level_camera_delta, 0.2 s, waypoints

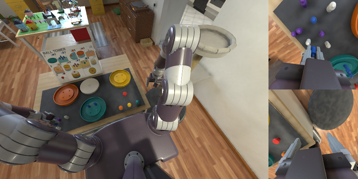R 159 648 420, 0 100 0, 100 0 -7, 94. L -557 704 133, -1 100 0, 40 1 91, 19. Base. Camera 1570, 0 86 51, 100 0 0

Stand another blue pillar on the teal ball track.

R500500499500499500500 L589499543500528499481 B500500500
